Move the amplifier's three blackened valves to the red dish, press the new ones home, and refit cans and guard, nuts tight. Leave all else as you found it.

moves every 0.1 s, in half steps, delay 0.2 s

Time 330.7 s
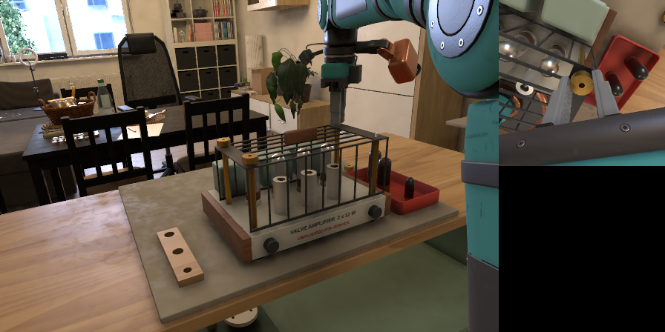C520 R550550447500600500564500577026

R500498497500604500500
hold
hold
hold
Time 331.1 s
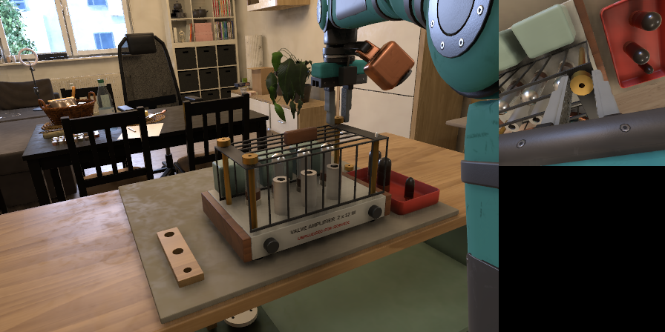C520 R550550446500600500597500524026

R500498498500502500500
hold
hold
R500498498500454500510
R500496498500408500508
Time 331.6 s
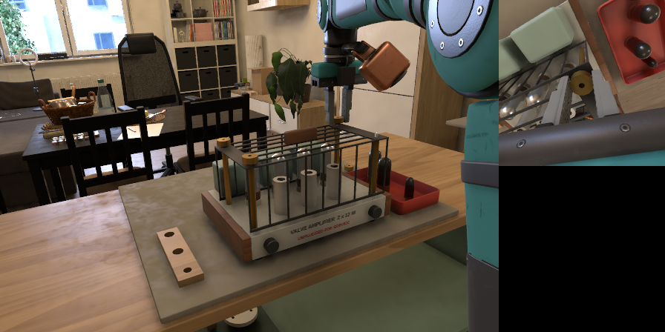C520 R550550446500600500598500521026

R500496498500368500500
R500494496500354500500
R499494497500350500500
R500496497501350499500
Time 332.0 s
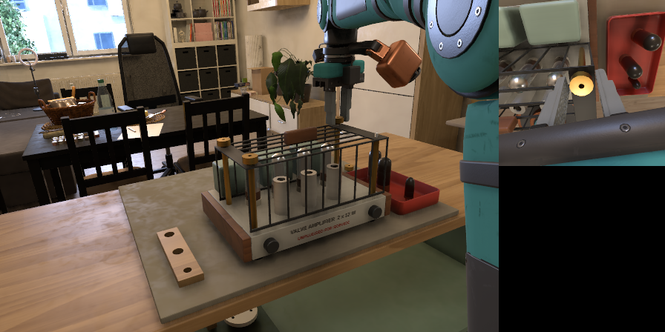C520 R551550447500600500570501571034

R501496497502348499500
R500496496503348501500
R499496496502348502500
R500496496502350500500
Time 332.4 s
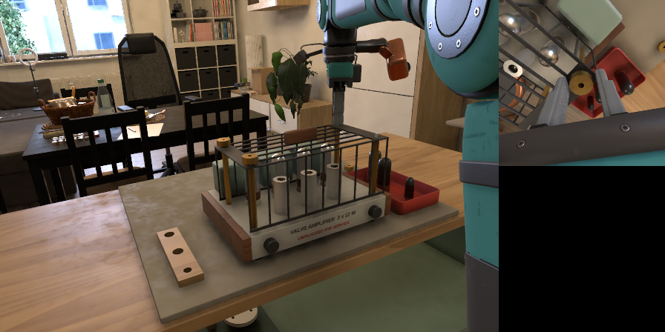C520 R550550447500600499494501600034

R501498498502350501500
R499498497500350500500
R500498497500348500500
R500496497500348500500
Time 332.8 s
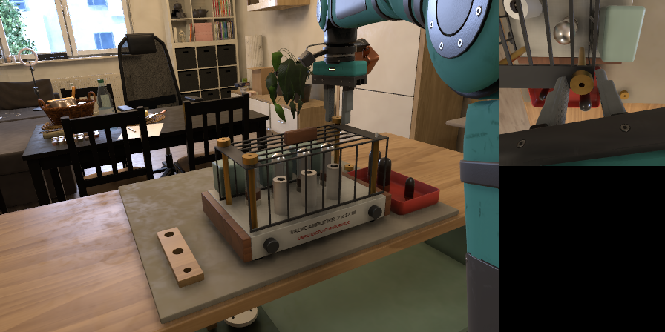C520 R550550447500600500422500563034

R501496497501348502500
R501496498501350502500
R500496498500350502500
R501496496500350502500
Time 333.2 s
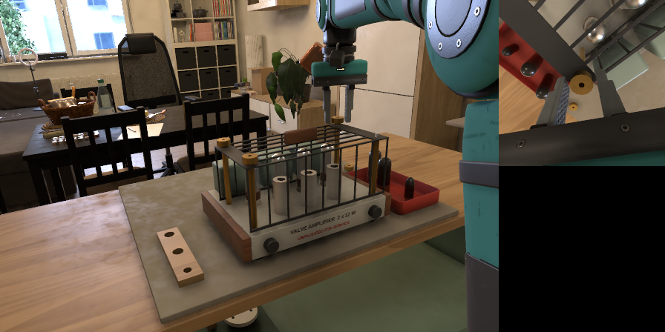C520 R550550447500600500401500484034

R500496496500350500500
R500498496500348500500
R500498497500348500500
R501498497498348501500
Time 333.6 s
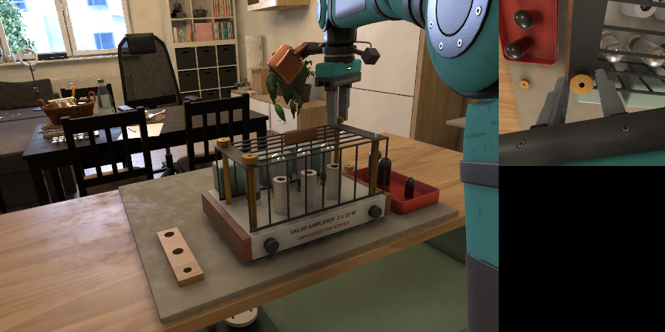C520 R550550446501600500446500416034

R499496498498350501500
R500496498498350500500
R500496498500350500500
R501498498500356500500
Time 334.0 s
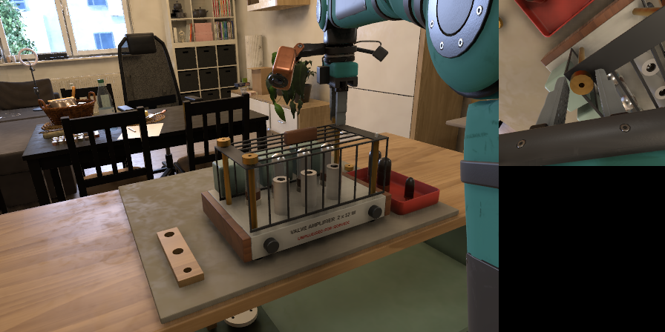C520 R550550447500600500526500403034

R501498498500396500500
R500498497500440500500
hold
hold
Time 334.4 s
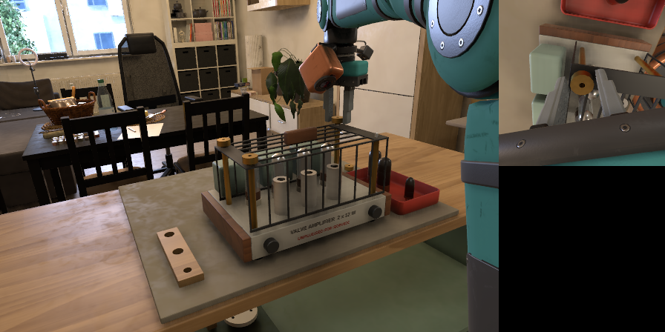C520 R550550447500600500579500438034

hold
hold
R500496497500548500478
R500496497500594500500
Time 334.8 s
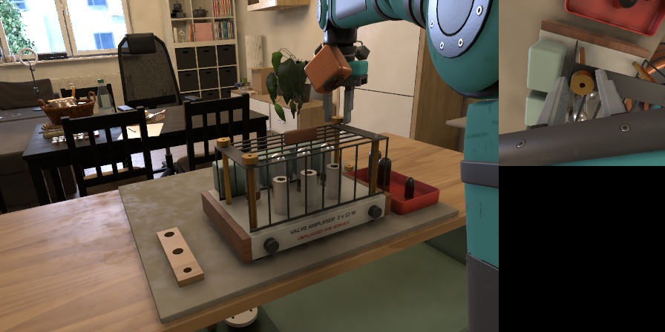C520 R550550447500600500581500441034

R500496497500632500500
R500496497500646500500
R499496497500650500500
R499496497500652500500
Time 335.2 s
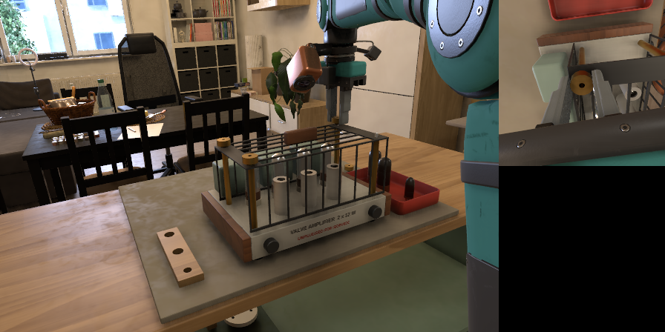C520 R550550447500600500535500406026

R500496498500650500500
R500496498500650500500
R499496498500650500500
R501496497500652500500
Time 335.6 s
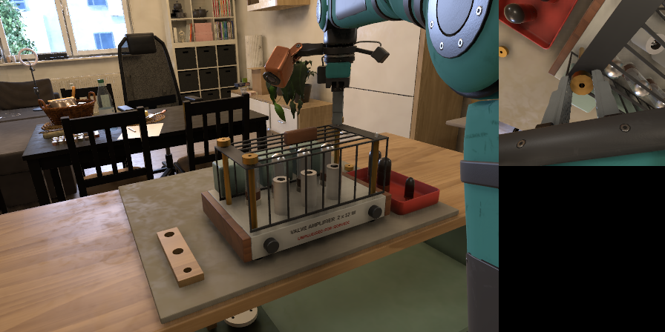C520 R550550447500600500454500411026

R500496497500652500500
R500496497500652500500
R499496497500650500500
R500496498500650500500
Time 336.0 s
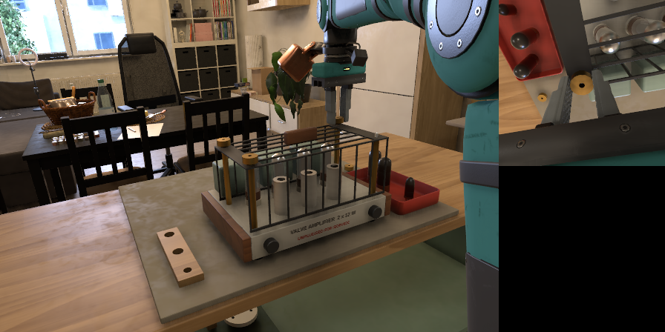C520 R550550446500600499403500475026

R500496498502650500500
R500496498502652500500
R499496498500652500500
R501498497500652500500
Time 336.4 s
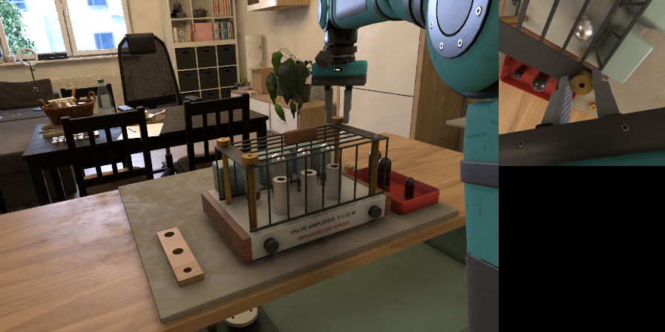C520 R550550446499600500416500555026

R500498497500652500500
R501498498501650498500
R501498498501650498500
R500498498500650500500
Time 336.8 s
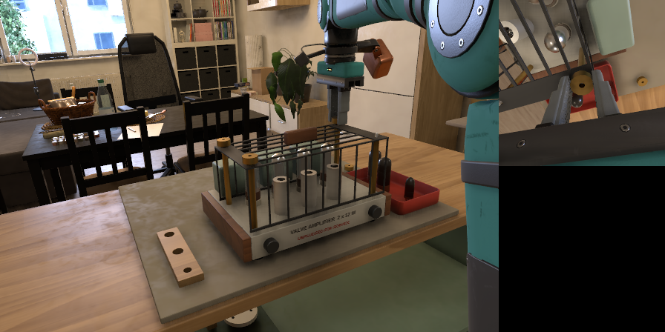C520 R550550447499600500485500599026

R500498498500652500500
R501498498500652500500
R501498497500652500500
R500498497500644500500
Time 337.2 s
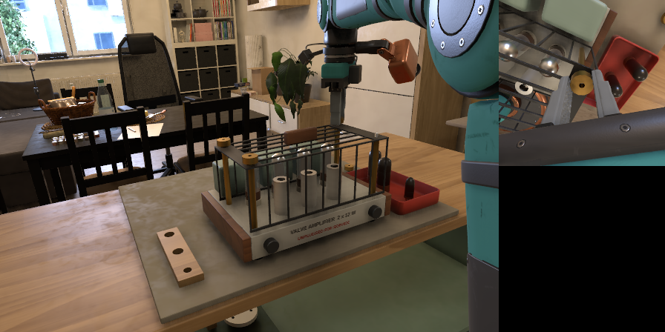C520 R550550447500600501563500577026

R500498497500604500500
R499496497500560500500
hold
hold
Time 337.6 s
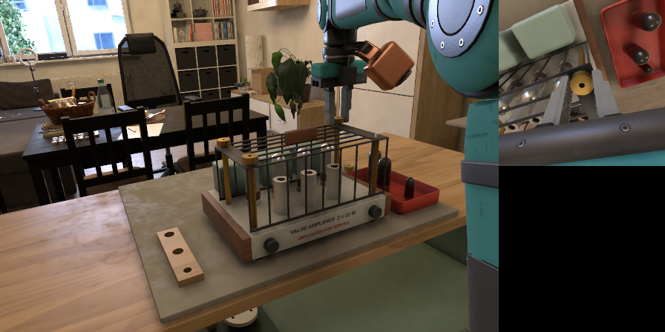C520 R550550447500600500597500524026

hold
hold
R501496496500452500510
R501496496500406500508
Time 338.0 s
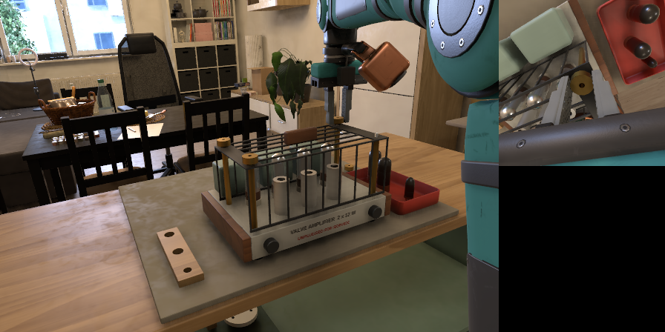C520 R550550447500600500598500521026

R501496496500368500500
R501498498500354500500
R499498497500350500500
R500498497500350500500
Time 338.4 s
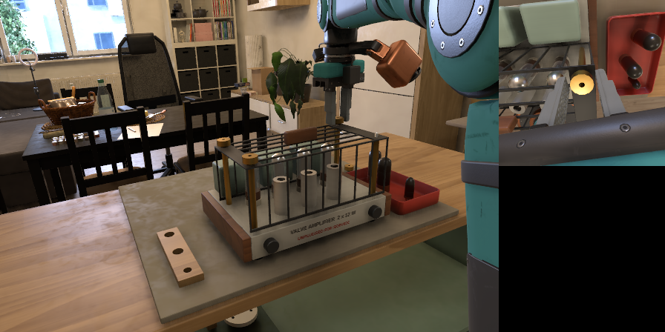C520 R550550447500600500570500571034

R501496497502350499500
R501496497502350499500
R500496498502348500500
R500496496502348500500
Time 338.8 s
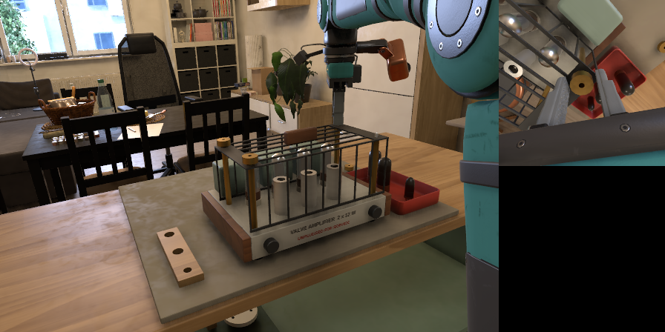C520 R550550447500600500494500600034

R499498496502348501500
R500496496502350501500
R500496497500350500500
R500496497500350500500
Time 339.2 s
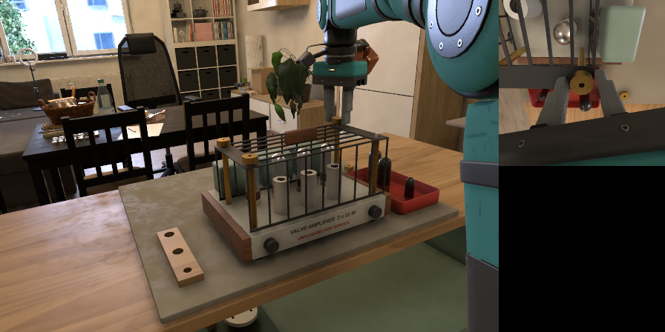C520 R550550446500600500422500562034

R501498497500348500500
R501498498501348502500
R500498498500348502500
R500496498500350502500
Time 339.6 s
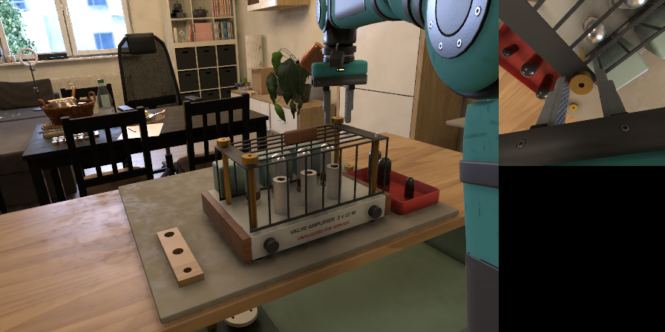C520 R550550446500600500401500484034

R499496497500350500500
R501496496500350500500
R500496497500348500500
R501498497498348501500
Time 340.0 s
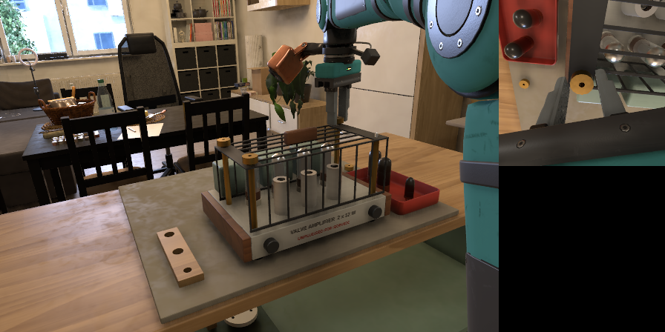C520 R550550447500600500446500416034

R501498497498348501500
R502498498498350500500
R500496498500350500500
R501496498500358500500
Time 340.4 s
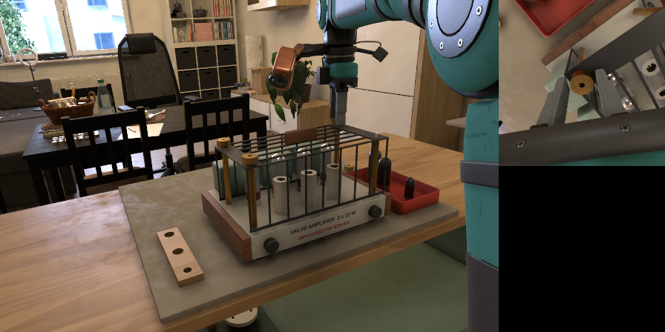C520 R550550447500600500526500403034

R499496497500396500500
R500498497500440500500
hold
hold
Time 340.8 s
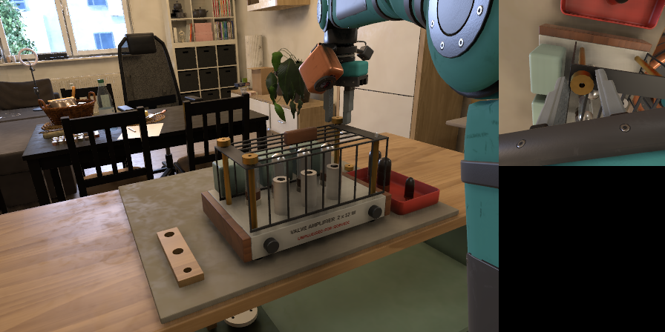C520 R550550447500600500579500438034

hold
hold
R500496497500548500478
R500496497500594500500
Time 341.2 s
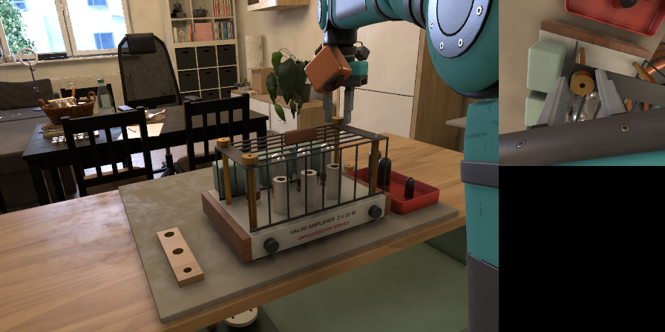C520 R550550447500600500581500441034

R500496497500632500500
R500496497500646500500
R499496497500650500500
R499496497500650500500
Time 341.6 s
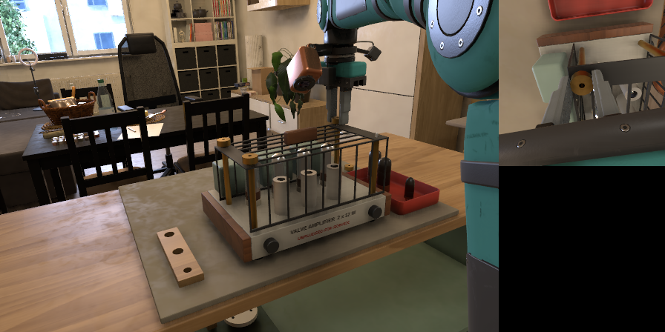C520 R551550447500600500535500406026

R500496498500652500500
R500496498500652500500
R499496498500652500500
R499496498500650500500
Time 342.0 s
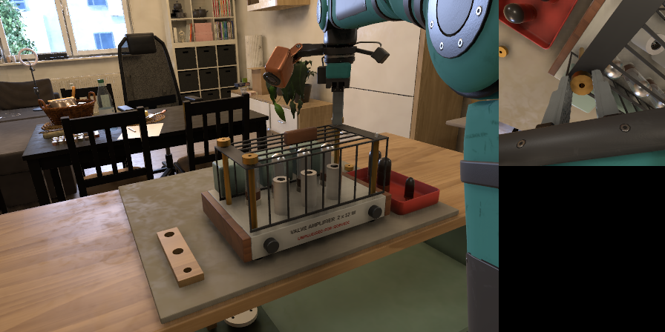C520 R551550446500600500453500412026

R500496497500650500500
R500496497500650500500
R499496497501652498500
R500496498500652498500
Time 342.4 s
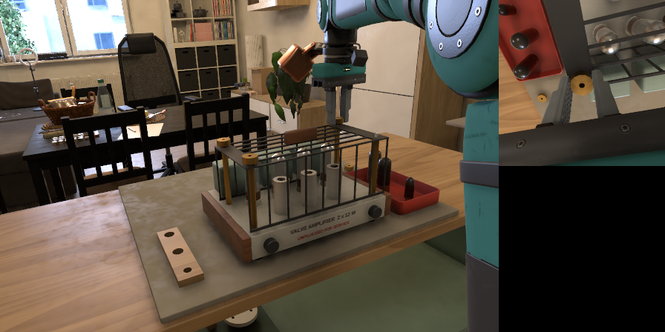C520 R550550446500600499403500475025

R500496498502652498500
R500496498502650500500
R501496497502650499500
R501496497500650500500
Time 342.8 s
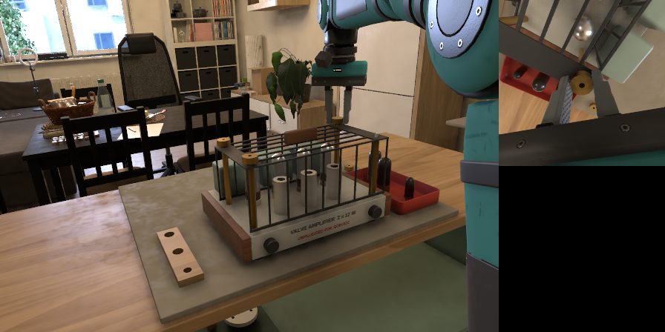C520 R550550446499600500417500555025

R500498497499652499500
R501498498498652499500
R501496498500652500500
R500496498500650500500
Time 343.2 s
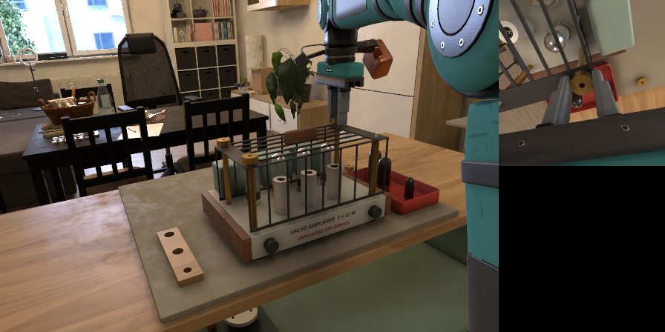C520 R550550447500600500485500599025

R500496498500650500500
R501496498498650501500
R501498497498652501500
R500498497500644500500
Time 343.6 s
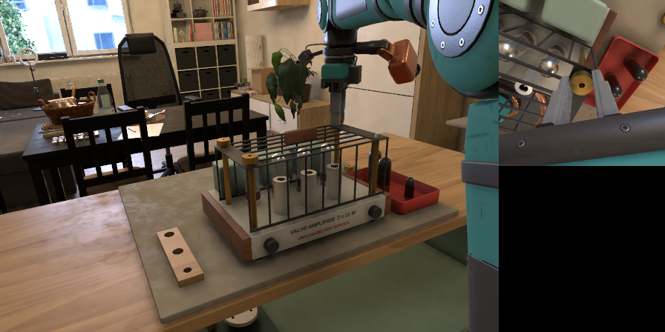C520 R550550447500600501563500578025

R500496497500606500500
hold
hold
hold
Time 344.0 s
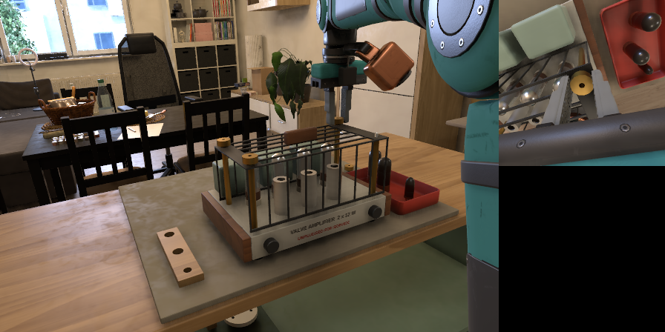C520 R550550447500600501597499524025

hold
hold
R501496496500454500510
R501496496500408500509
R501496496498370500500
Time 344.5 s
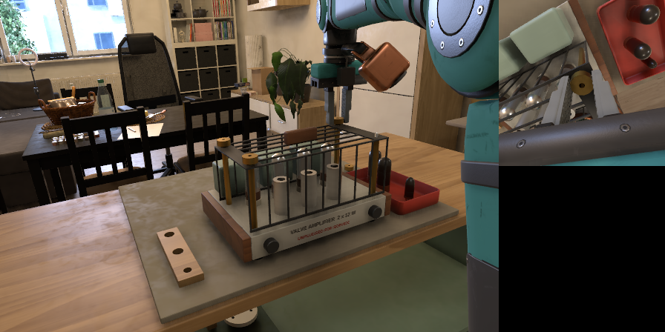C520 R550550447500600501598499522025

R501498498500354500500
R499498497500350500500
R500498497500348500500
R500496496500350500500
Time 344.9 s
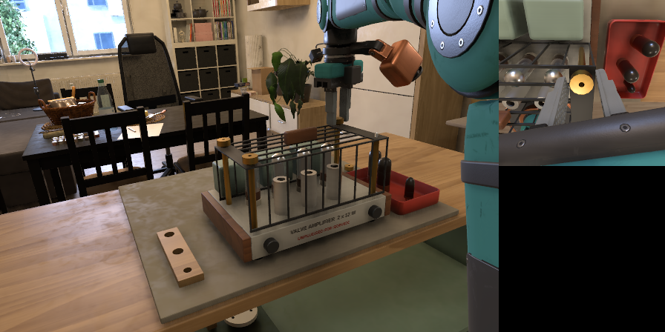C520 R551550447500600500562500578034

R499496498500350500500
R500496498502350500500
R500496498502348500500
R501498496502348501500
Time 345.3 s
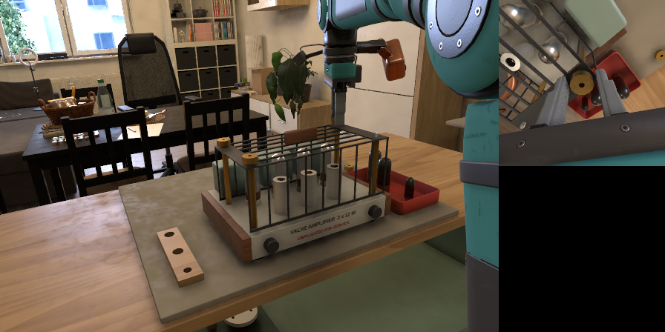C520 R550550447500600499484501599034

R500498496502348501500
R501498496502350501500
R500496497501350502500
R501496497500350500500
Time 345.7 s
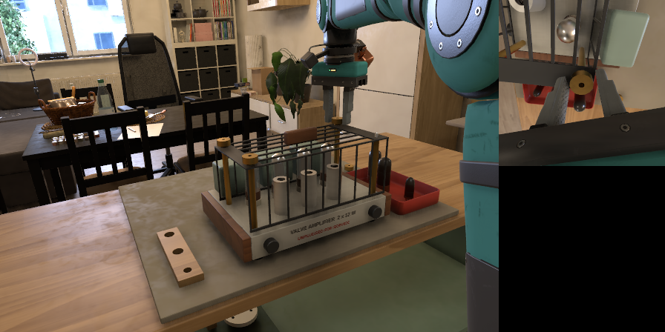C520 R550550447500600500416500554034

R499496498500348500500
R500496498500348500500
R501496496500348502500
R501496496499350502500
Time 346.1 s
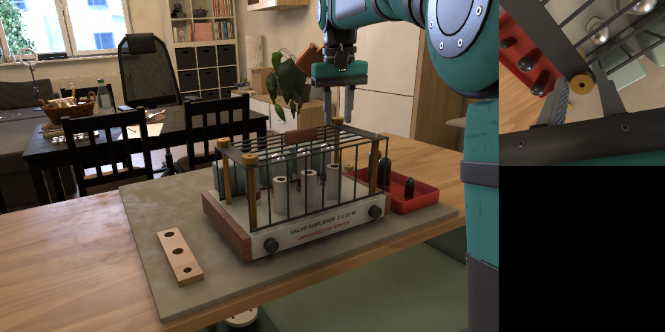C520 R550550447500600500404500474034

R501498496499350502500
R500498497500350500500
R499498498500348500500
R499496498500348500500
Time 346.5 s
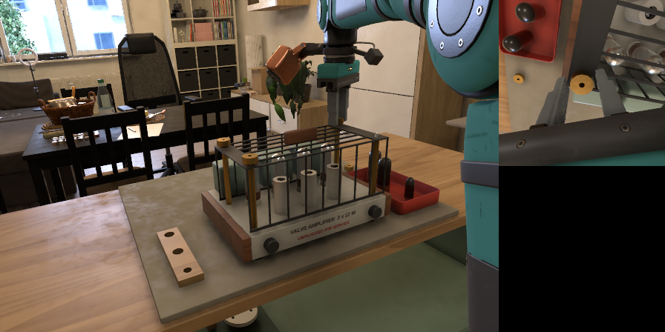C520 R550550446500600500455500411034

R500496498498348500500
R500496498498350500500
R501498498498358499500
R502498496500396500500
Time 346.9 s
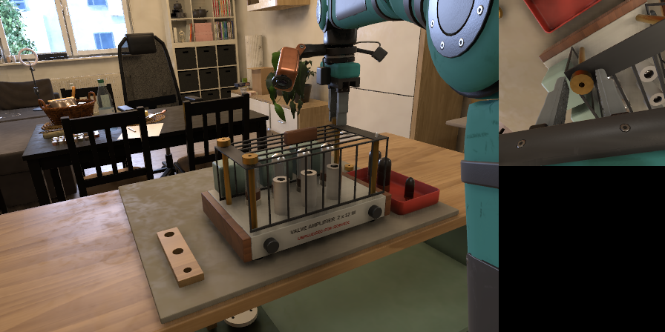C520 R550550447500600500536500407034

R501498496500440500500
hold
hold
hold
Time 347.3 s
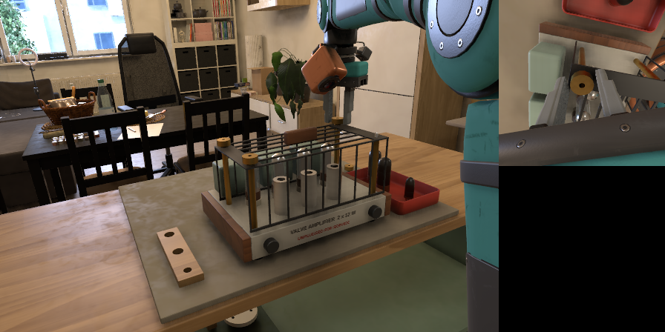C520 R551550446500600500580500440034

hold
R500496497500548500478
R499496498500594500500
R499496498500632500500
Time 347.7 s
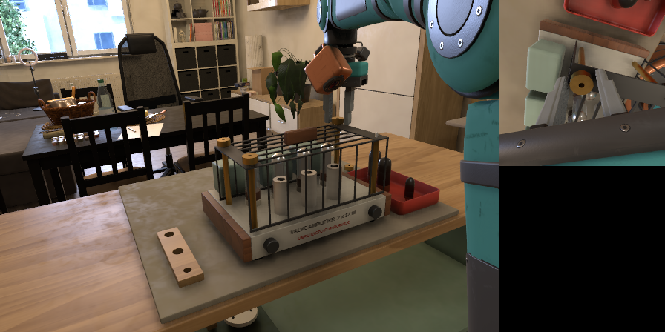C520 R551550446500600500580500440034

R500496497500646500500
R499496497500650500500
R501496498500652500500
R500496498500652500500
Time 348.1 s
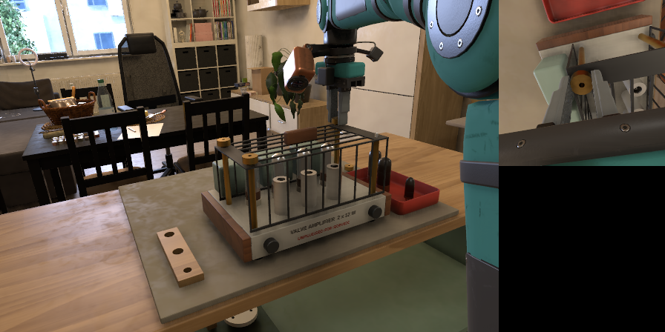C520 R550550447500600500525500403024

R500496498500650500500
R501496498500650500500
R501496497500650500500
R500496497500652500500
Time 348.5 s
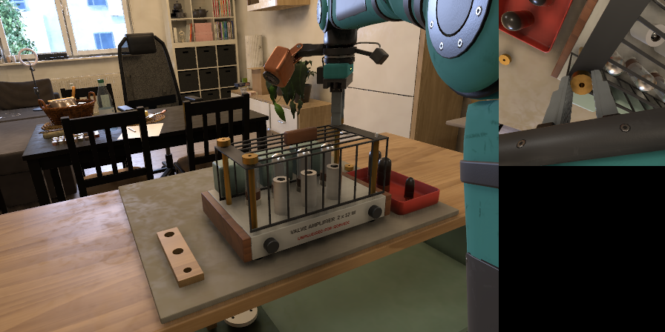C520 R550550447500600500445500417024

R500496497500652500500
R499496497500652500500
R501496496500650500500
R500496496500650500500
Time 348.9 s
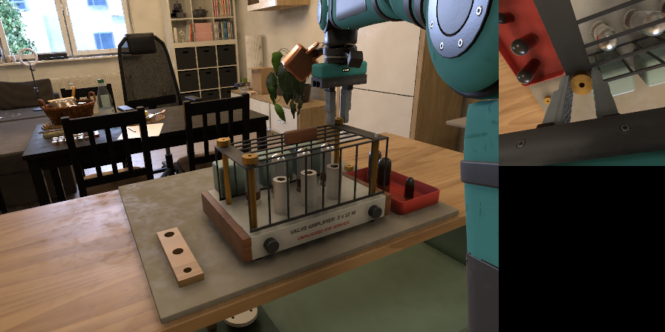C520 R550551447500600500401500485024

R499496496500650500500
R499498498500652500500
R501498497500652500500
R500498497500652500500
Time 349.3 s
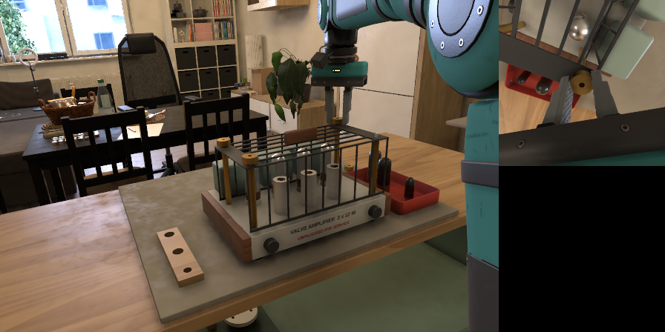C520 R550551447500600500423500563024

R499498497500650500500
R499498497500650500500
R500498498500650500500
R500498498500652500500
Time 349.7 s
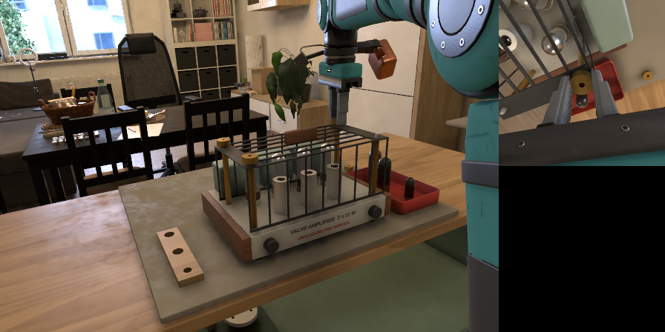C520 R551551447500600501495499600024

R499498498500652500500
R499498498500652500500
R500498497500644500500
R500498497500604500500
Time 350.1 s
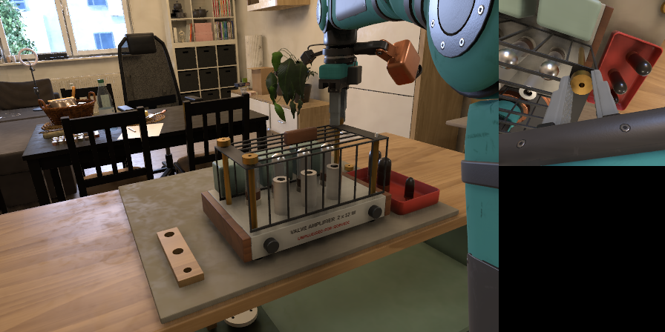C520 R551551446500600500571499570024

R499498497500560500500
hold
hold
hold
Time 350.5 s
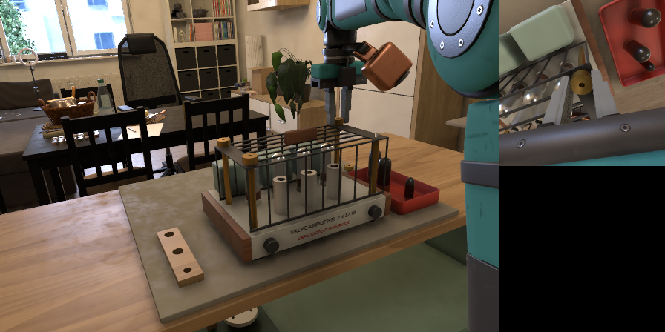C520 R550551446501600500597499523024

hold
R500496498500454500510
R500496498500406500500
R500496498500368500500
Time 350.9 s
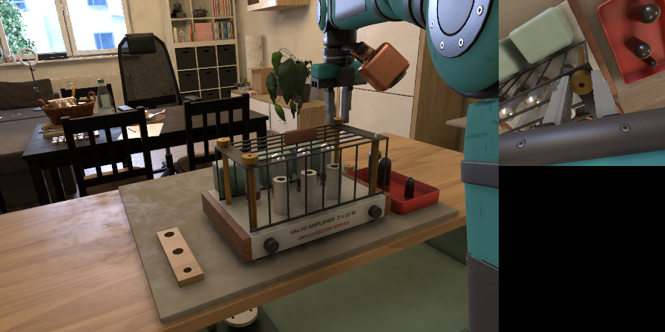C520 R550551446501600500598499521024

R502496496500354500500
R499496497500350500500
R500496497500348500500
R501498497500348500500
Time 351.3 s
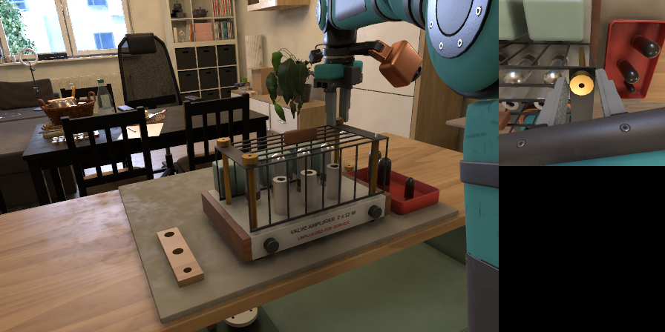C520 R550551447500600500562500578034

R500498496501350502500
R499498496502350502500
R500496496502350500500
R501496498502348501500
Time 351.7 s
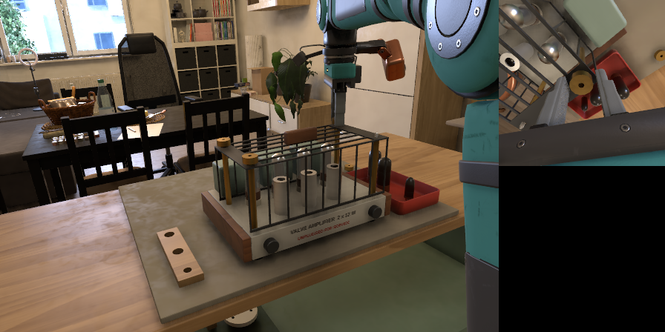C520 R550551447500600499484501599034

R499496497502348501500
R500496497502348501500
R500496497501350502500
R501496497500350500500
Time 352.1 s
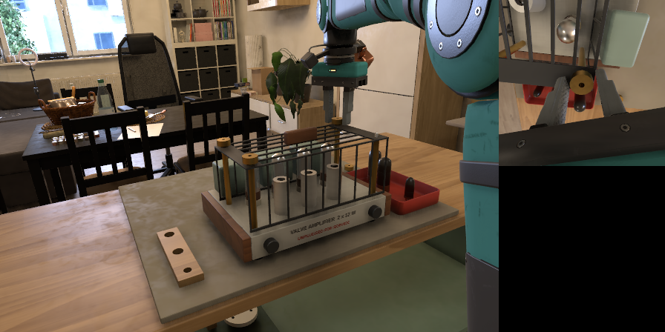C520 R550551447500600500416500554034

R501498498500350500500
R500498496500348500500
R501498496500348502500
R500496496499348502500
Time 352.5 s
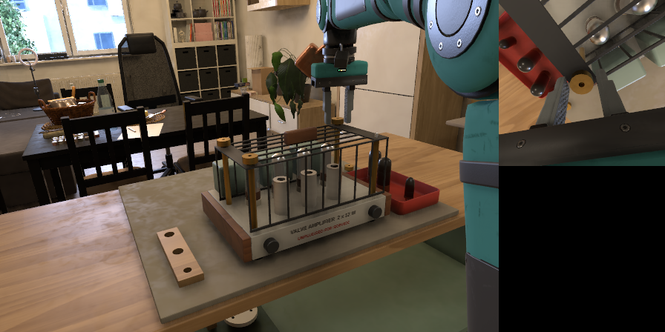C520 R550551447500600500403500474034

R501496498499350502500
R500496497500350500500
R501498497500350500500
R501498497500350500500
